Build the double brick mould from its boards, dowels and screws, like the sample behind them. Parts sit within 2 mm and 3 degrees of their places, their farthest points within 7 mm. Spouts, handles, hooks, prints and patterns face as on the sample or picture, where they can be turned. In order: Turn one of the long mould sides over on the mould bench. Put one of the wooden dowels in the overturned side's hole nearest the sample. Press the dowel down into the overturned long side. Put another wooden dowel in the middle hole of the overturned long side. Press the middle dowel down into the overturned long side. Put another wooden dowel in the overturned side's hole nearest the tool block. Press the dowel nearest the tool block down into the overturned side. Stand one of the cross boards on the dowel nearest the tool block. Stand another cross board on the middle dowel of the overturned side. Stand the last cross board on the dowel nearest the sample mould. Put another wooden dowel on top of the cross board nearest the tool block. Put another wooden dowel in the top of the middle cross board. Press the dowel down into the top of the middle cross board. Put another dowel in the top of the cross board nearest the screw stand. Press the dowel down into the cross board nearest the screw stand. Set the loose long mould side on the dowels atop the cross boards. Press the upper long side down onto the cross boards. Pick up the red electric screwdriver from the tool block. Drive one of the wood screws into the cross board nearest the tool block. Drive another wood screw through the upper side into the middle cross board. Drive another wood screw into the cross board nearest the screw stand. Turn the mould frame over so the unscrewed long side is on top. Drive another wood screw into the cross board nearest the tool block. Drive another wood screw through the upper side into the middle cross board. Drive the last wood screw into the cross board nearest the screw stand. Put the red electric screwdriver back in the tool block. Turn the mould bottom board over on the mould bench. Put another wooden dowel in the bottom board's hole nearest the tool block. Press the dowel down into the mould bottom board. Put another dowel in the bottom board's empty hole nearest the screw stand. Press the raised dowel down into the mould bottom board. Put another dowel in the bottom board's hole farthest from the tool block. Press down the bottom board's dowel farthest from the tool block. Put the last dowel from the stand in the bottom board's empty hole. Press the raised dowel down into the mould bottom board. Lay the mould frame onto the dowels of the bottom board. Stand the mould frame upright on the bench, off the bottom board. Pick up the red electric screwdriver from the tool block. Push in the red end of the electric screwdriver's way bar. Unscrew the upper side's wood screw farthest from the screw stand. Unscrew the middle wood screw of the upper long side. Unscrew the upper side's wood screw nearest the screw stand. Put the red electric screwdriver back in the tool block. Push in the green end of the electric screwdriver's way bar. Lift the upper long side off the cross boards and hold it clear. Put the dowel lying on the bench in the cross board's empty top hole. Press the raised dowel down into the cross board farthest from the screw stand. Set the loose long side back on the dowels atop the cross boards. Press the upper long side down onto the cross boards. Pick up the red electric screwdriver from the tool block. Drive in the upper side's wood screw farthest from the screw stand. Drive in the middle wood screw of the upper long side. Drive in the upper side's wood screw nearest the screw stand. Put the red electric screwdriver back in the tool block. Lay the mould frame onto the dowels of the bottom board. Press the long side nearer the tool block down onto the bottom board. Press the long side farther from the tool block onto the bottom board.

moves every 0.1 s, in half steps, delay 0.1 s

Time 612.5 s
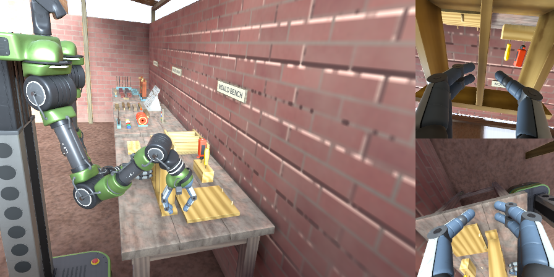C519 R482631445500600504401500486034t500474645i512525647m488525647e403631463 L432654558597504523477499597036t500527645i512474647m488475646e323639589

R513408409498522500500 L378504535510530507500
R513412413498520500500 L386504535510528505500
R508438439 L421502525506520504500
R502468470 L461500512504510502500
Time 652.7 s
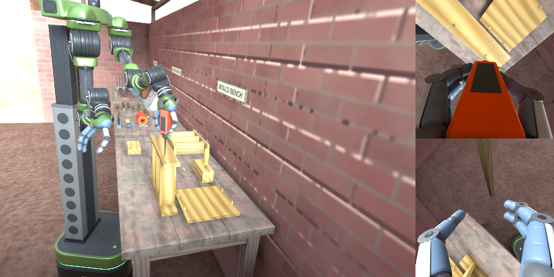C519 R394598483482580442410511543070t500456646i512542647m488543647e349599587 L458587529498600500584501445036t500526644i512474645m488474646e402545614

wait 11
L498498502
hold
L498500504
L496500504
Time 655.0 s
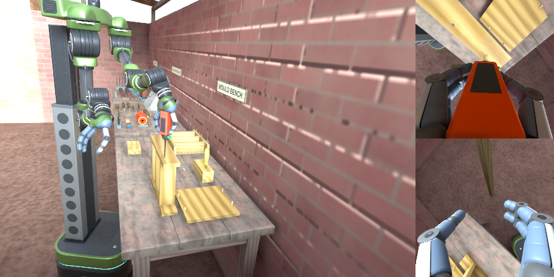C519 R394598484482580442410511543070t500456646i512542647m488543647e349599587 L458589529499600500584501445036t500526644i512474645m488474646e402546614

hold
L498496502
hold
hold
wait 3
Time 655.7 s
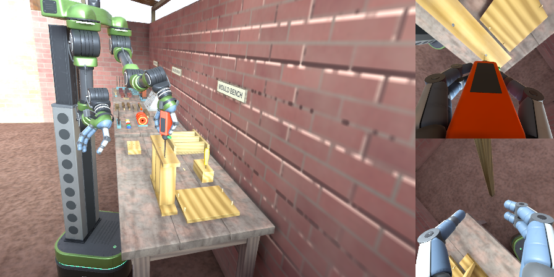C519 R394598483482580442410511543070t500456646i512542647m488543647e349599587 L458589529498600500584502445036t500526644i512474645m488474646e402545614

hold
L498498504
hold
hold
hold
L496500502
hold
L496498502
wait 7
L498494504
L498492504
hold
L498490502
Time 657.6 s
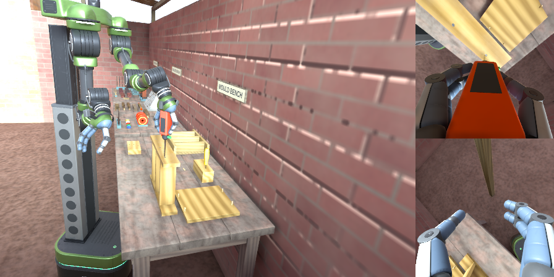C519 R394599483482580442410511543070t500456646i512542647m488543647e349599587 L458589529498600500584502445036t500526644i512474645m488474646e402546614

L496488502
hold
hold
hold
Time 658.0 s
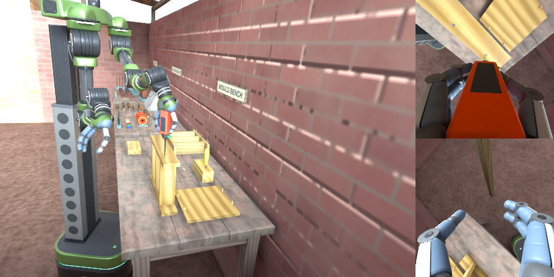C519 R394598483482580442410511543070t500456646i512542647m488543647e349599587 L458588529498600500584501445036t500526644i512474645m488474646e402545614

hold
L498496504
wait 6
L502496502500500502500
hold
L502494502500500502500
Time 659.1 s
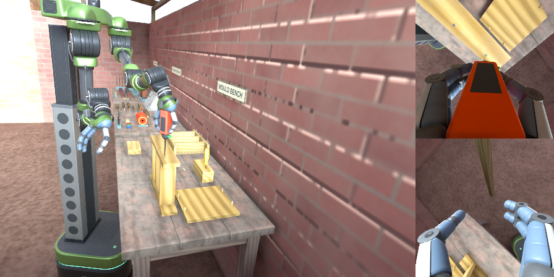C519 R394599483482580442410511543070t500456646i512542647m488543647e349599587 L458588529498600500584502445036t500526644i512474645m488474646e402545614

hold
hold
hold
hold
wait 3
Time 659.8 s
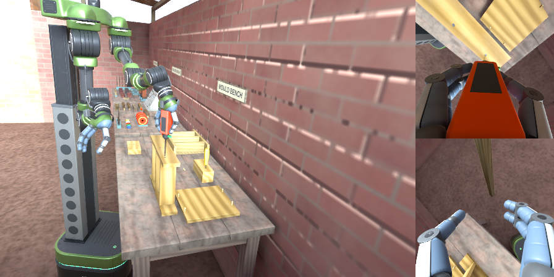C519 R394599483482580442410511543070t500456646i512542647m488543647e349599587 L459588529497600501584503445036t500526644i512474645m488474646e403544614

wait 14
L496496504
hold
hold
hold
hold
hold
hold
hold
hold
hold
hold
L498494504
hold
hold
hold
hold
hold
hold
L496496504
L496498504
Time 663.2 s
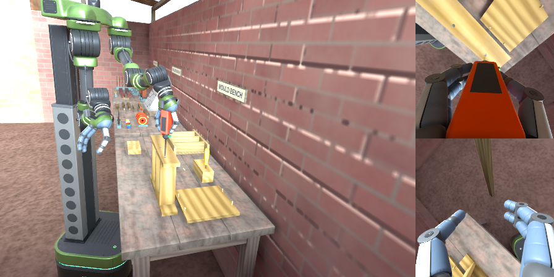C519 R394599483482580442410511543070t500456646i512542647m488543647e349599587 L459588529497600500584503445036t500526644i512474645m488474646e403544614

L496500504
L498500502
L498500502
L496500504
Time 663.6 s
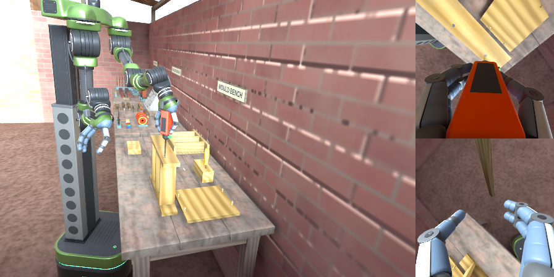C519 R394599483482580442410511543070t500456646i512542647m488543647e349599587 L459589529497600500584503445036t500526644i512474645m488474646e403544614

L496500504
L496502504
hold
hold
